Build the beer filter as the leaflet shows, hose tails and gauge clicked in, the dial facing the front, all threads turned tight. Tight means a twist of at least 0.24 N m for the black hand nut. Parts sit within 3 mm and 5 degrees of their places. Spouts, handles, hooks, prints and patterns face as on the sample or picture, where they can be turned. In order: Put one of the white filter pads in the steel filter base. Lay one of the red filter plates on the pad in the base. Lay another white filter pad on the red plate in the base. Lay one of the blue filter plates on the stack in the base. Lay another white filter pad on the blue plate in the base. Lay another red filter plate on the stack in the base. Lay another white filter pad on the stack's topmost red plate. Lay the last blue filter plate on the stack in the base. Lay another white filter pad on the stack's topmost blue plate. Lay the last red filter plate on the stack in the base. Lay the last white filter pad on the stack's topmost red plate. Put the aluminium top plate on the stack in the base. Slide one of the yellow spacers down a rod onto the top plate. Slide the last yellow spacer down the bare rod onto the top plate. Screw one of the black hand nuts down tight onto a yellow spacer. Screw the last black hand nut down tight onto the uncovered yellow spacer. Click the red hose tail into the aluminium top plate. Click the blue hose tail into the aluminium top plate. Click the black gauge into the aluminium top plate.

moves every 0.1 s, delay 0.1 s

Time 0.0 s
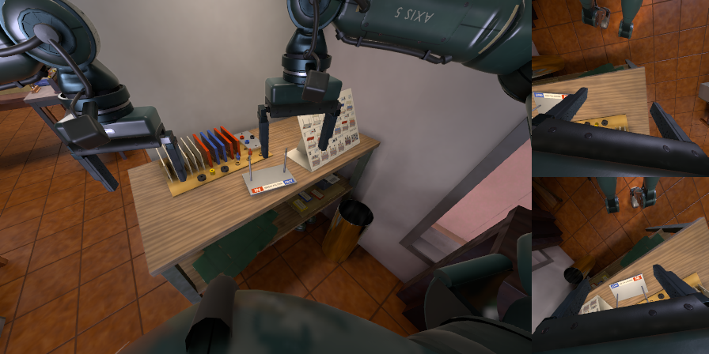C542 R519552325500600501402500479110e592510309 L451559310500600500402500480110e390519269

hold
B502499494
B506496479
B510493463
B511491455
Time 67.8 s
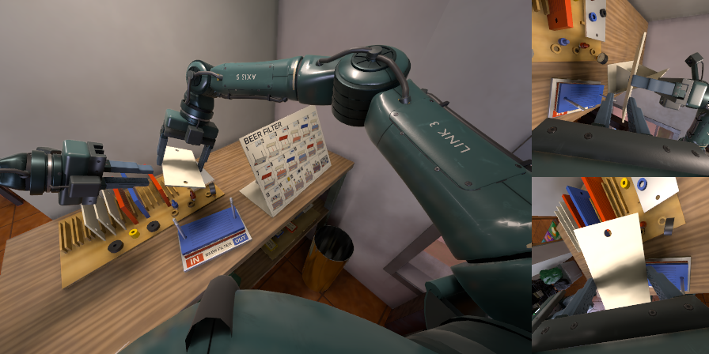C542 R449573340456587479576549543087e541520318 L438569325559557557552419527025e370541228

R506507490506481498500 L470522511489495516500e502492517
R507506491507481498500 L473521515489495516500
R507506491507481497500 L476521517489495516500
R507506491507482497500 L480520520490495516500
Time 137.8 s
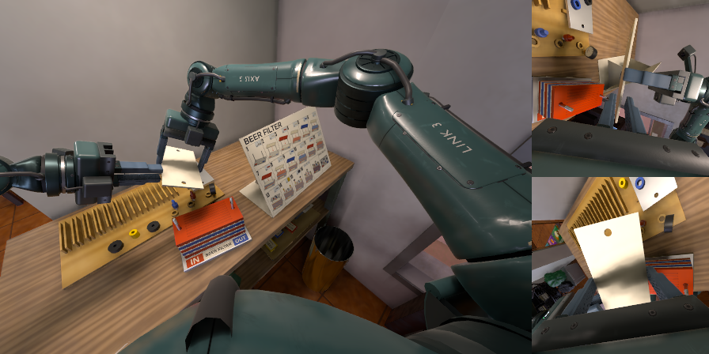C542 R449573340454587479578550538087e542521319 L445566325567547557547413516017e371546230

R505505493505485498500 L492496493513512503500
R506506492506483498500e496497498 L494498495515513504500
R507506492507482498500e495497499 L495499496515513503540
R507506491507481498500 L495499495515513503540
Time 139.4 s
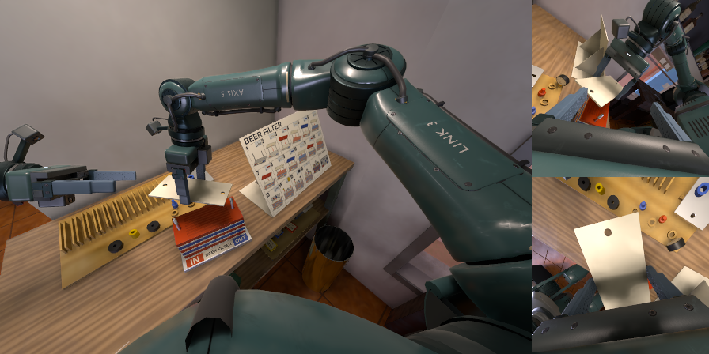C542 R460583327489598485503515599087e538520317 L434563316593524526535452419110e371551227

R507506493506481498500 L494500495515513503500
R506506493507481497500 L494500495515513503500
R506506493507481497500e498492497 L494500495515513504500e501501511
R506506494507482498500 L493500494515513504500
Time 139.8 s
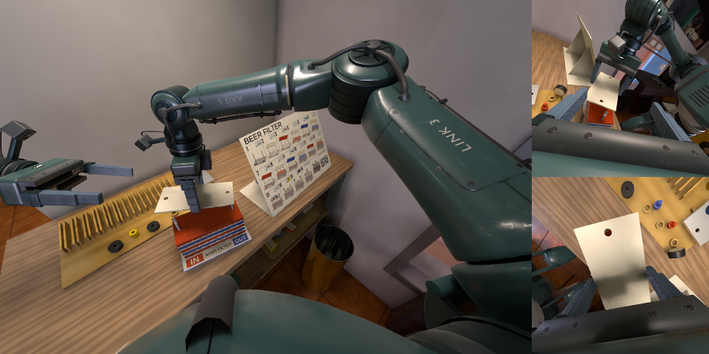C542 R462586324495600493476506597087e538519317 L432563314596524513520473406110e371554231

R506506494506483498500 L493500494514513503500
R504509495505486498500 L493501495514513503500
R502511497503491499500 L494501496513511503500
R501511498501495499500 L496500497510508502500
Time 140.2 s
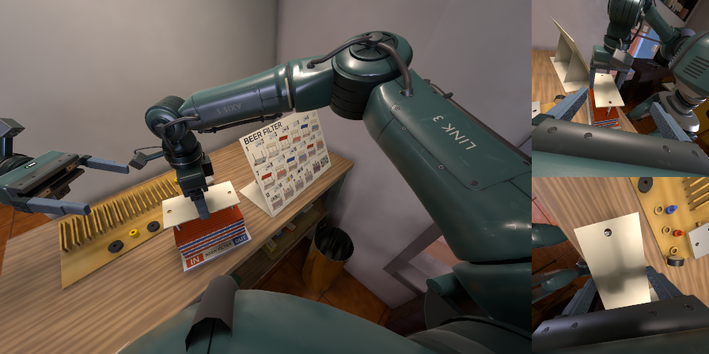C542 R464589322499600500455500590087e538517316 L429563312596527501503494400110e372555235

R501507500 L498500498506505501500
R500504500500500500500 L499500499503503501500
L499500499
hold
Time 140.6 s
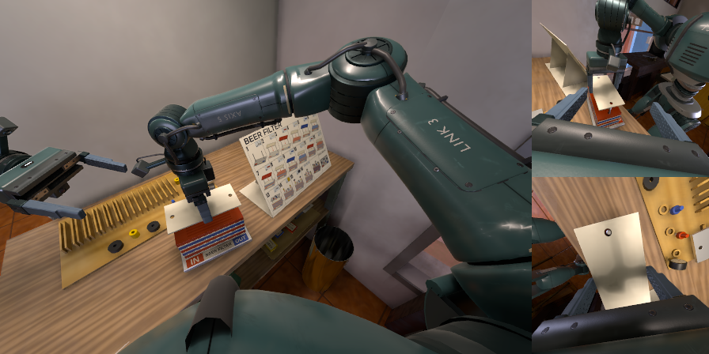C542 R464592322500600501453499588087e538518317 L428563311596529497496502400110e373555238

hold
R500500500
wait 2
R500501500
R500502500
R500504500501500501500
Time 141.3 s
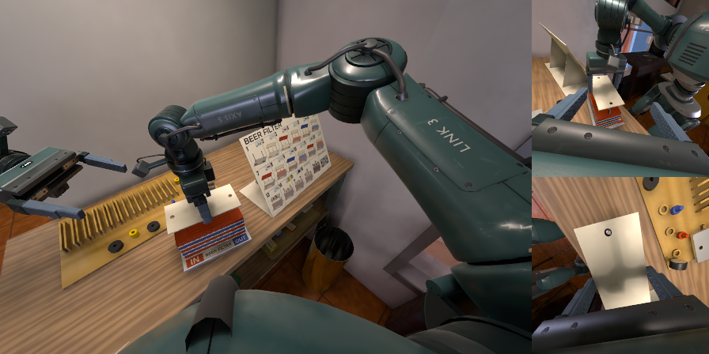C542 R464592322499600501453499588087e538518317 L428563311596529497496502400110e373555238

R500506500
R501512500
R501518500
R500522500
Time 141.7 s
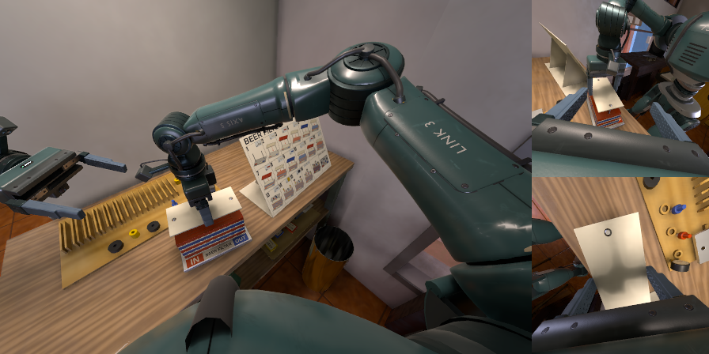C542 R465596322498600501453498588087e538520317 L428563311596529497496502400110e373555238

R500521500
R500515500
R500508500500500500517
R500503500
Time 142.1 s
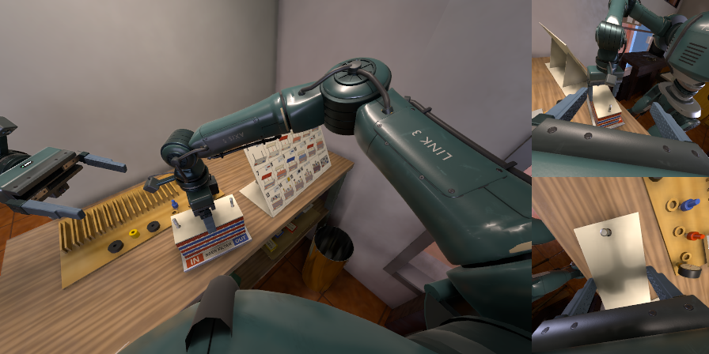C542 R465603322499600501453498588087e537524318 L428563311596529497496502400110e373555238

hold
hold
hold
hold
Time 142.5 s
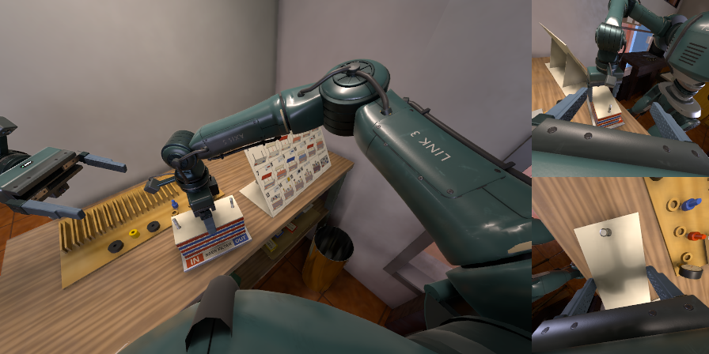C542 R465603322499600501453498588093e537524318 L428563311596529497496502400110e373555238

hold
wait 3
R500499500
R500493500
R500483499
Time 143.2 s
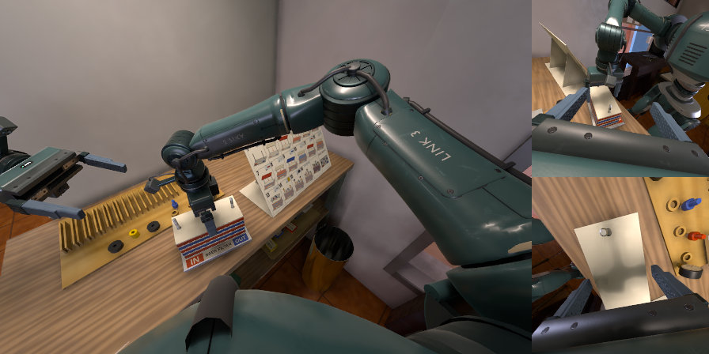C542 R465603322499600501453498588104e537524318 L428563311596529497496502400110e373555238

R500470500
R500461500
R500466500
R500477500
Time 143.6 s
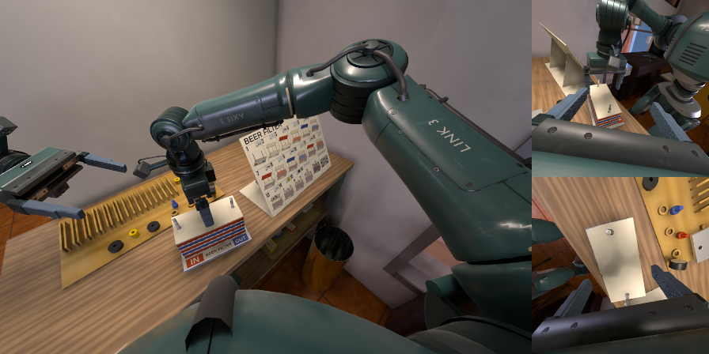C542 R465590322498600501453498588104e538519317 L428563311596529497496502400110e373555238

R500488500
hold
hold
hold
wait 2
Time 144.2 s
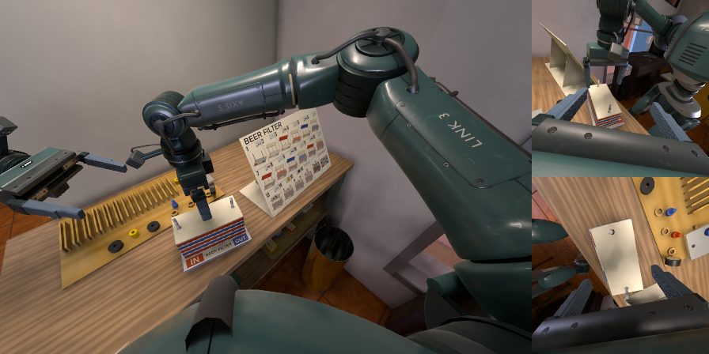C542 R465586322499600501453498588104e539516316 L428563311596529497496502400110e373555238

B500500501
B500501503
B500501505
B500501507
B500502509
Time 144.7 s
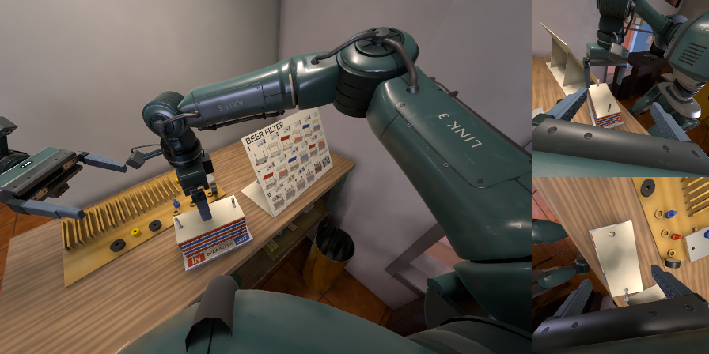C542 R465586322499600501453498588104e539516316 L428563311596529497496502400110e373555238

B500502510
B500503512
B500503514
B500503515
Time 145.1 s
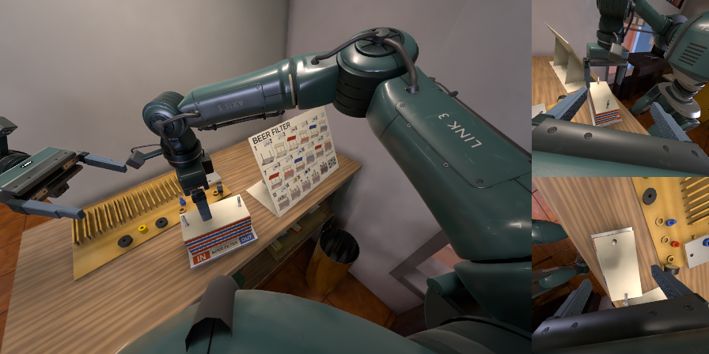C542 R465586322499600501453498588104e540516316 L428563311596529497496502400110e373555238

B500503516
B500503517
B500504518
B500504518
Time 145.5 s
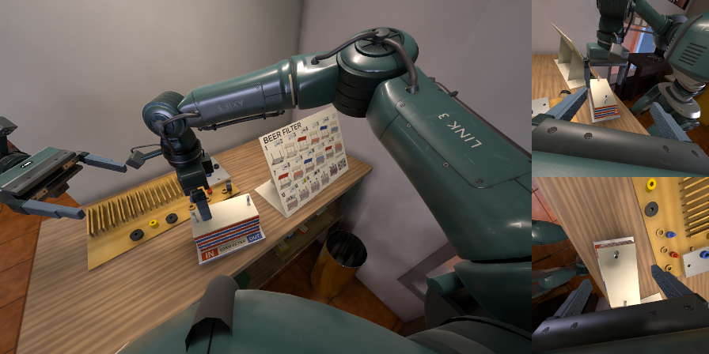C542 R465586322499600501453498588104e540516316 L428563311596529497496502400110e373555238

B500504518
B500503518
B500503517
B500503517
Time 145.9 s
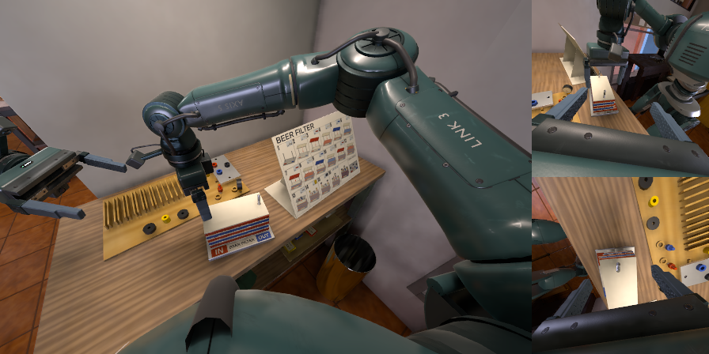C542 R465586322499600501453498588104e540516316 L428563311596529497496502400110e373555238

B500503516
B500503515
B501503513
B501503512
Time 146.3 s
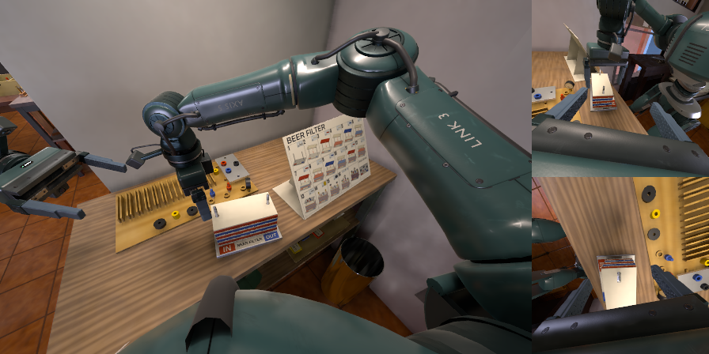C542 R465586322499600501453498588104e540516316 L428563311596529497496502400110e373555238

B500502511
B500502509
B500501507
B500501505
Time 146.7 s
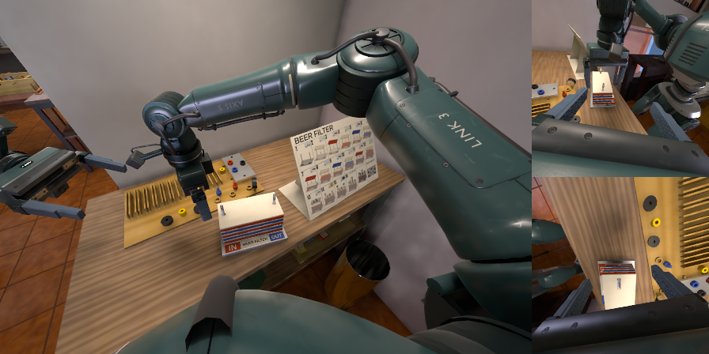C542 R465586322499600501453498588104e539516316 L428563311596529497496502400110e373555238

hold
R500500500 B500501503
B500502511
B500505524
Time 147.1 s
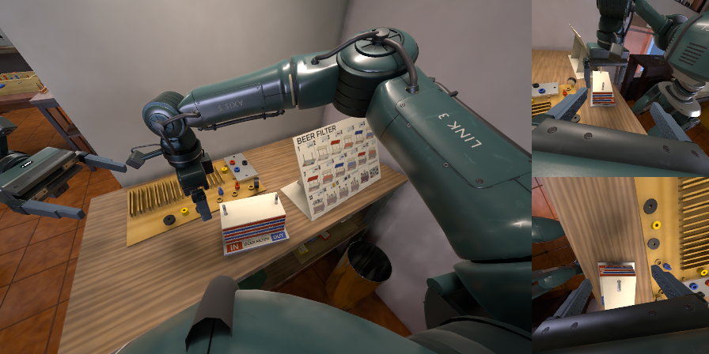C542 R465586322498600501453498588104e539516316 L428563311596529497496502400110e373555238

B500508538
B500511550
B500512560
B499514569
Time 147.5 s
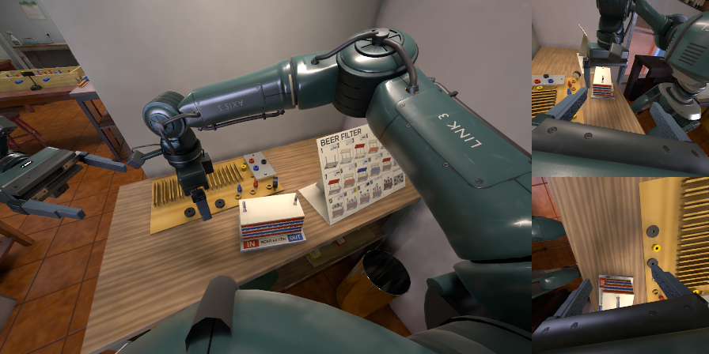C542 R465586322499600501453498588104e542516316 L428563311596529497496502400110e374555240

B499515575
B499516579
B500516579
B500516576
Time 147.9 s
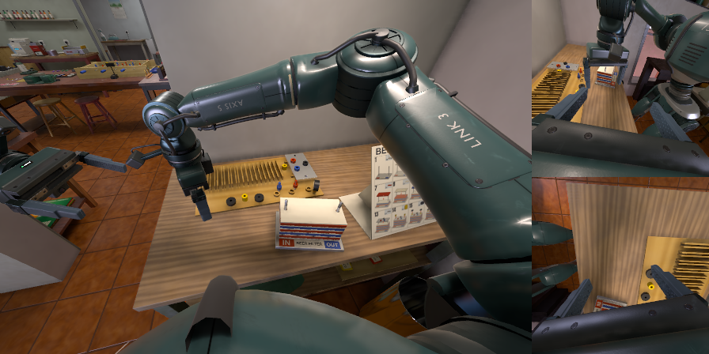C542 R465586322499600501453498588104e543516315 L428563311596529497496502400110e374555242

B500514571
B499513565
B499511555
B500509544
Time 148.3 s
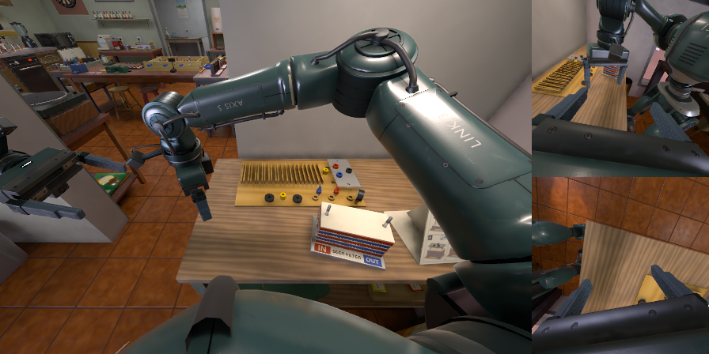C542 R465586322499600501453498588104e542516316 L428563311596529497496502400110e374555240

B500506532
B500504519
hold
hold
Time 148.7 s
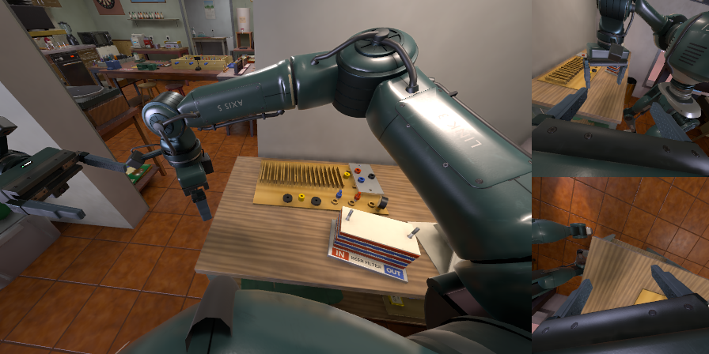C542 R465586322499600501453498588104e539516316 L428563311596529497496502400110e373555238

hold
hold
hold
R506501502500503500500
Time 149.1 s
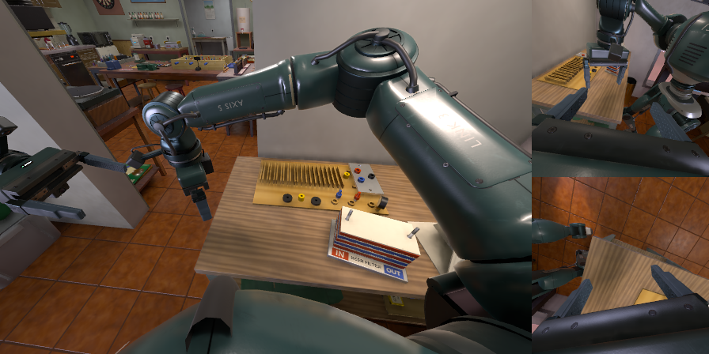C542 R465586322499600501453498588104e539516316 L428563311596529497496502400110e373555238

R513502506500506500500
R524504511500511500500
R534506515500515500500
R541507518500518500500
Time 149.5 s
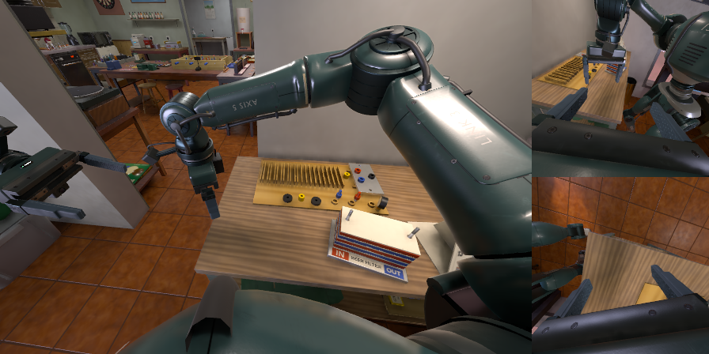C542 R472587325499600502464498593104e544516317 L428563311596529497496502400110e373555238

R543508519500519500500
R544508519500519500500
R544508519499519500500
R543507519499519499500e534498497
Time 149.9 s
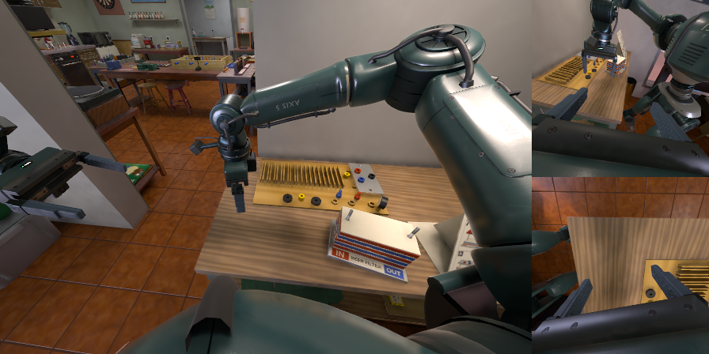C542 R490591333499600502490498599104e560515319 L428563311596529497496502400110e373555238

R543507519500520499500
R542507518500520499500
R543508519500519500500
R544508520500519500500
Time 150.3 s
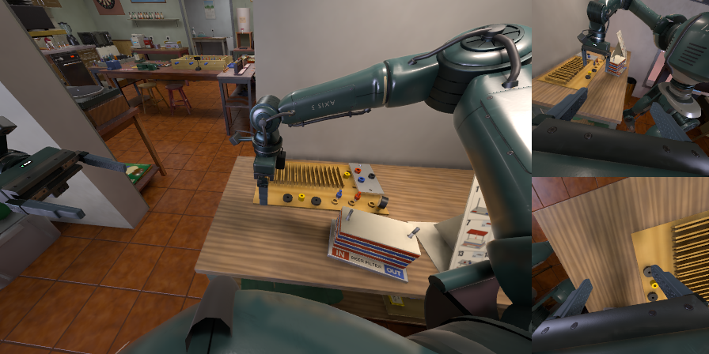C542 R508593341500600501519499598104e574515318 L428563311596529497496502400110e373555238

R543508519500519500500
R542508518500519500500
R543508519500519499500e525503491
R543508519499519499500e523503491
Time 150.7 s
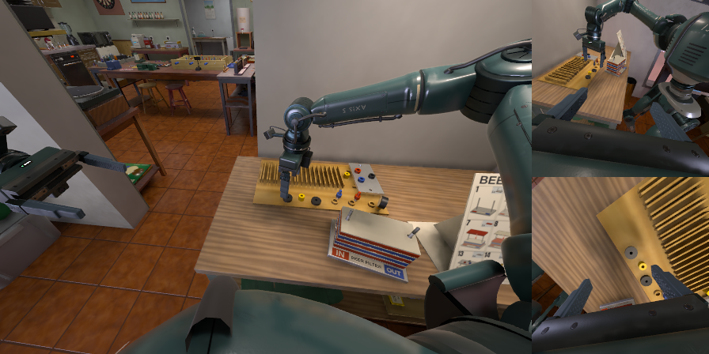C542 R526597349499600501545499589104e588518314 L428563311596529497496502400110e373555238

R542507519500519500500e525510491
R543508519500520500500e526516491
R544508519500520500500
R543508519500519500500
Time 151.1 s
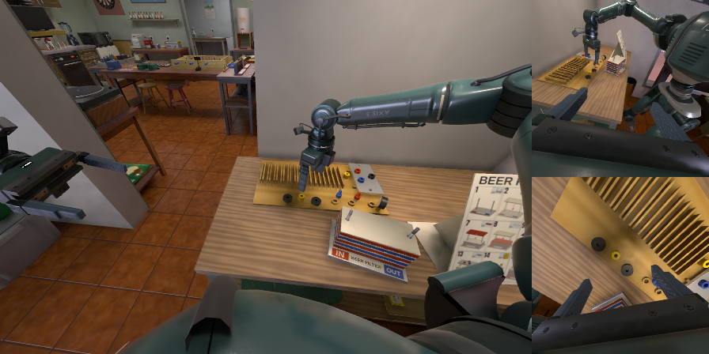C542 R544600357500600501568500573104e598522310 L428563311596529497496502400110e373555237

R543508519500519500500
R543508519500519499500e515515493
R543508519500519499500
R543508519500519500500
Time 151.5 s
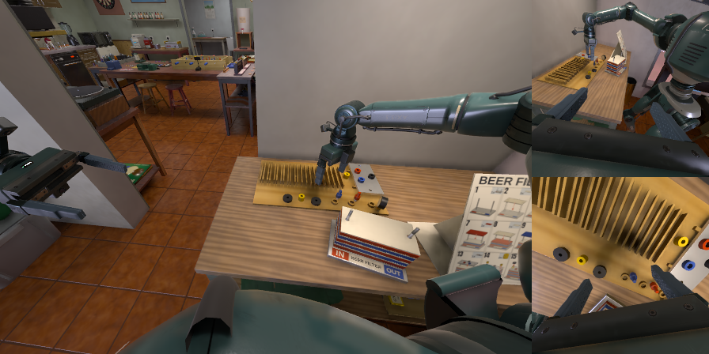C542 R562604364500600501586500552104e605527307 L428563311596529497496502400110e373555238

R544507520500520500500
R543507519500520500500
R543507520500519500500
R542508519500519500500
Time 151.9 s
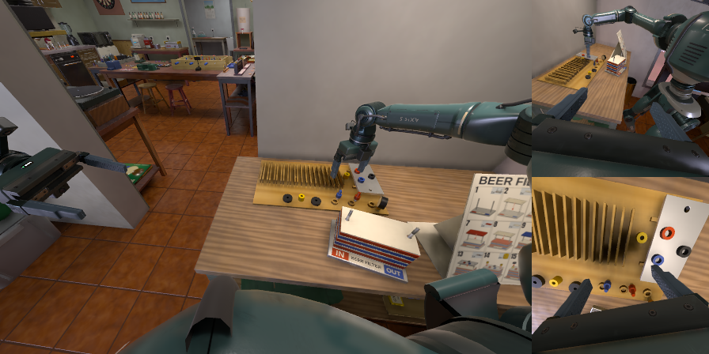C542 R580607372499600500597500525104e609532305 L428564311596529497496502400110e373555237

R543508519500519499500
R541507518500518499500
R538507517501517499500
R528505513501513500500
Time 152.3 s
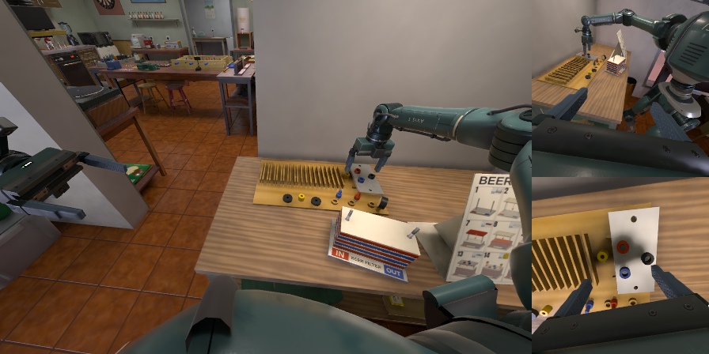C542 R598610380500600500600500498104e607536307 L428564311596529497496502400110e373555237

R517503509501508500500
R508501504
R503501501500501499500
R501500501
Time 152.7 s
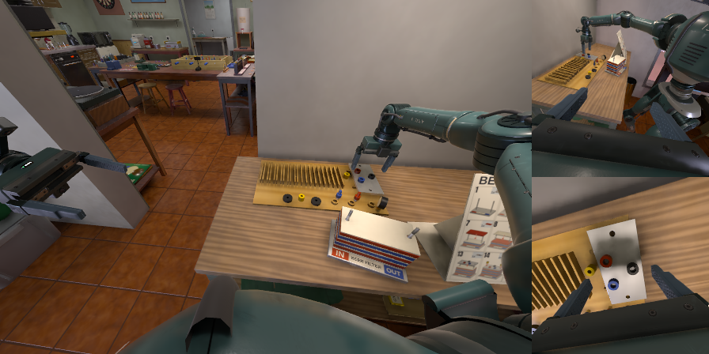C542 R604611383499600501599501488104e604539309 L428564311596529497496502400110e373555238

hold
hold
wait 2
R501503499
R501507497
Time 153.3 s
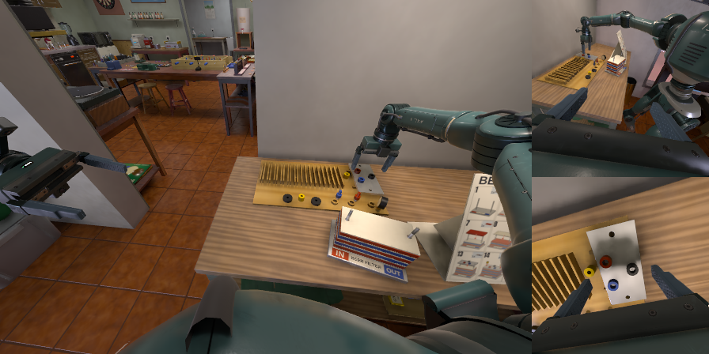C542 R605611383500600500599500488104e604539310 L428564311596529497496502400110e373555238

R500514495
R500519494
R500521494
R501518495
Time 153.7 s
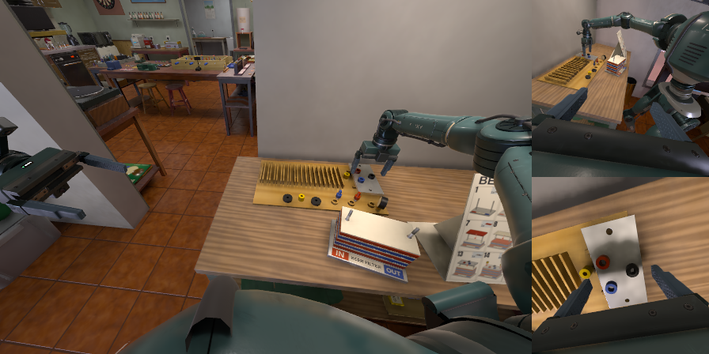C542 R605616382500600500599500488104e605541309 L428564311596529497496502400110e373555238

R500513497
R500507498
R500503500
R500501500
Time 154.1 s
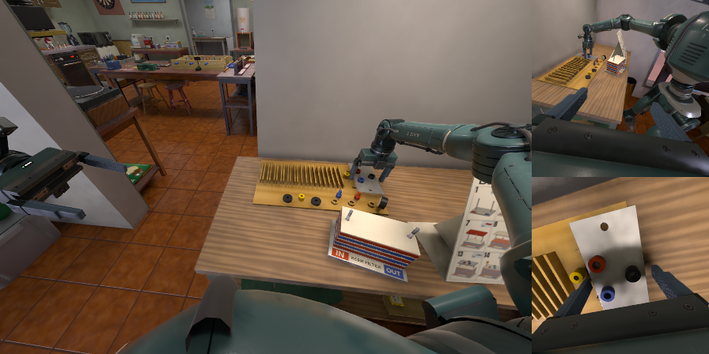C542 R605622380500600500599500488104e605543309 L428564311596529497496502400110e373555238

hold
R500500500500500500475
hold
hold
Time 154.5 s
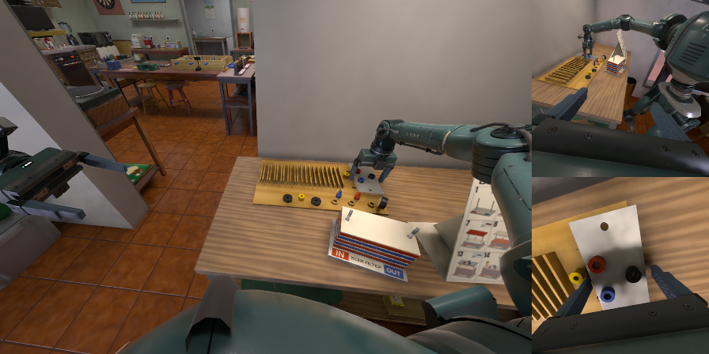C542 R605622380500600500599500488099e605543309 L428564311596529497496502400110e373555238

hold
hold
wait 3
R500499500
R500492500
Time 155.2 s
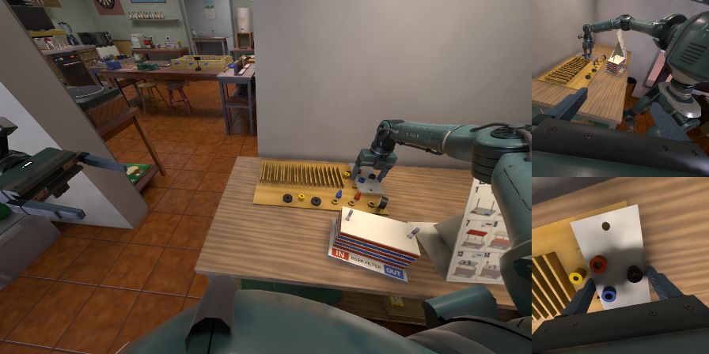C542 R605622380500600501599500488088e605543309 L428564311596529497496502400110e373555238

R500482500e502488499 Le500500501
R499465500
R499450500
R498446498500499501500
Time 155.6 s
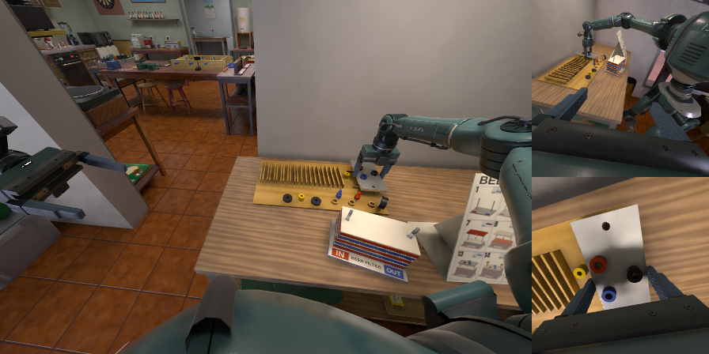C542 R605616380500600500599500488088e606539308 L428563311596529497496502400110e373555237

R497451494500496501500
R494464485500491500500
R491477475500486500500
R488488468500483500500
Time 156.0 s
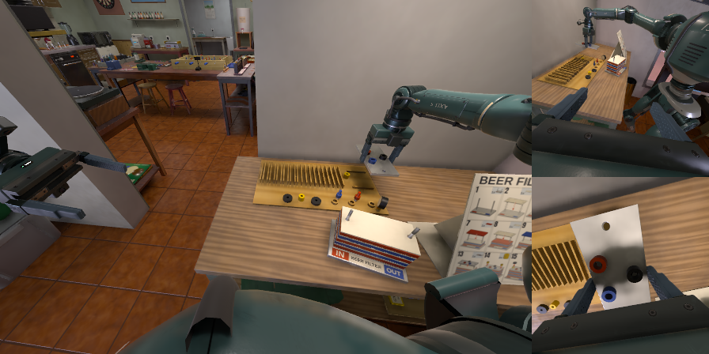C542 R604596377500600500600500494088e611531303 L428563311596529497496502400110e373555237

R487493466500481500500
R486495465500480500500
R486494464499480501500
R486494464499480501500
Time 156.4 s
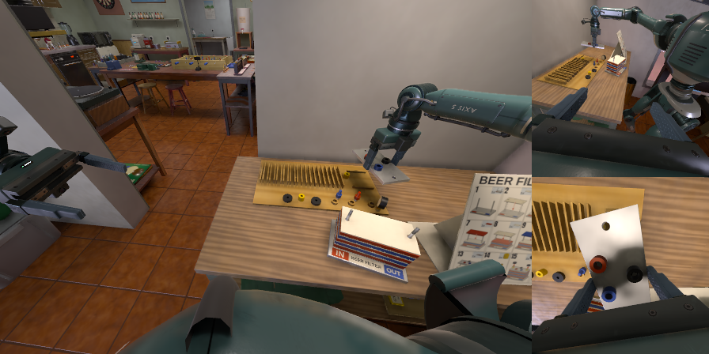C542 R599593364501600501598499520088e621530292 L428563311596529497496502400110e373555237

R486495465500480500500e515504477
R486495464500480500500e514506477
R486494464500480500500e512508479
R486494464500480500500e511510479
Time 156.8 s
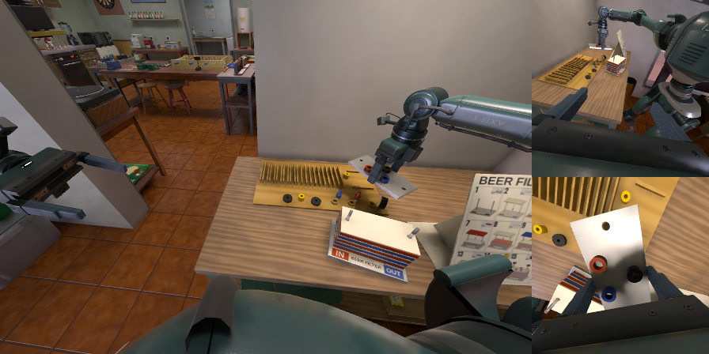C542 R593591349500600501588499547088e628532282 L428563311596529497496502400110e373555237

R486495465500480501500
R486495465499480501500
R486495465499480500500
R486494465500480500500
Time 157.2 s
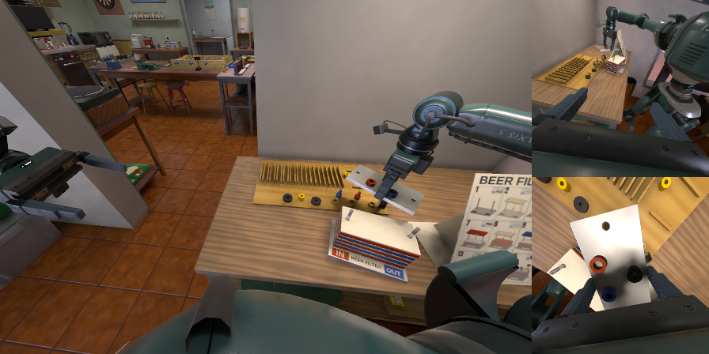C542 R587589334500600501570499571088e632537273 L428563311596529497496502400110e373555237

R487495465500481500500
R487495466500481500500
R488497469500482500500
R491501478499487501500
